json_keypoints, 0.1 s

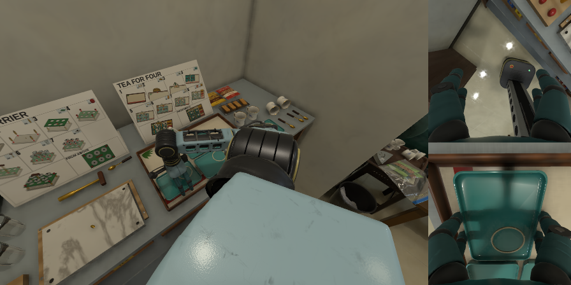R 338 -301 818, 0 0 -100, 87 -48 0, 112, tips 18 -63 130, 19 67 130, -19 67 130, -19 -64 131. L 347 331 1032, 0 0 -100, 22 -98 0, 112, tips 19 66 131, 19 -66 131, -19 -66 131, -19 66 131. Base. Head -67 49. Camera 83 -72 1400, 26 -60 -75, -92 -40 0
{"right": {"points": [338.0, -300.3, 938.2, 280.0, -268.9, 818.2, 395.2, -332.7, 818.1], "thumb": [18.4, -63.3, 130.3], "index": [18.6, 67.0, 129.9], "middle": [-18.6, 66.6, 129.7], "ring": [-18.6, -63.6, 130.7]}, "left": {"points": [346.6, 330.9, 1151.6, 361.2, 266.4, 1031.7, 332.0, 394.8, 1031.4], "thumb": [18.6, 66.1, 131.0], "index": [18.6, -66.1, 131.0], "middle": [-18.6, -66.1, 131.0], "ring": [-18.6, 66.1, 131.0]}, "base": [0.0, 0.0, 0.000], "head": [-1.162, 0.852]}

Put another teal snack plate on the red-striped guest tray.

{"right": {"points": [337.9, -300.0, 937.6, 280.0, -268.7, 817.6, 395.2, -332.5, 817.7], "thumb": [18.5, -65.9, 130.2], "index": [18.6, 69.1, 129.4], "middle": [-18.6, 68.7, 129.2], "ring": [-18.6, -66.1, 130.6]}, "left": {"points": [346.4, 331.1, 1151.5, 361.1, 266.6, 1031.7, 331.9, 395.0, 1031.4]}, "base": [0.1, 0.0, 0.000]}
